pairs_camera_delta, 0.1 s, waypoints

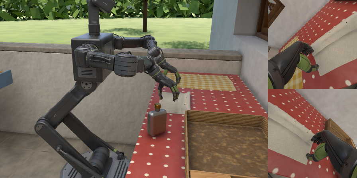R 183 46 1342, 4 95 32, 98 3 -22, 54, tips 15 12 124, 21 81 126, 4 81 126, -13 82 122, -28 84 109. L 233 -36 1571, 5 95 32, -98 -2 21, 54, tips 15 -12 124, 21 -81 125, 4 -82 126, -12 -82 121, -28 -84 109. Base. Camera 565, 1 -94 -33

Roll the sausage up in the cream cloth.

R: position x=-16 y=+2 z=+3 rotation rx=+0.0 ry=-1.5 rz=+1.1 grip=-1 thumb thumb_x=+0 thumb_y=+1 thumb_z=+1 index index_x=+0 index_y=+1 index_z=-1 middle middle_x=+0 middle_y=+0 middle_z=+0 ring ring_x=+0 ring_y=+0 ring_z=+0 little little_x=+0 little_y=+0 little_z=+0 | L: position x=-20 y=+2 z=+4 rotation rx=+0.5 ry=-1.0 rz=+1.3 grip=-1 thumb thumb_x=+0 thumb_y=-1 thumb_z=+0 index index_x=+0 index_y=+0 index_z=+1 middle middle_x=+0 middle_y=+0 middle_z=+0 ring ring_x=+0 ring_y=+1 ring_z=+0 little little_x=+0 little_y=+0 little_z=+0 | base forward=+0 left=+1 turn_left=+0.0
